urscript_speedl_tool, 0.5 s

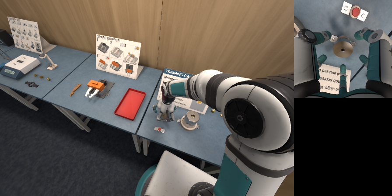R 114 681 378, 0 100 1, -57 0 82, 94, tips 0 -55 146, 52 -17 146, 32 44 146, -32 44 147, -52 -17 147. Base. Camera 750, 0 80 60, 100 0 0

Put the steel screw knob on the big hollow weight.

speedl(in_tool([0.000, 0.000, 0.035, 0.00, 0.00, 0.00]), a=5)
rq_move(165)
set_thumb([0.000, 0.035, 0.000])
set_index([-0.032, 0.012, 0.000])
set_middle([-0.021, -0.028, 0.000])
set_ring([0.021, -0.027, 0.000])
set_little([0.033, 0.010, 0.000])
set_base([0.000, 0.000, 0.000])
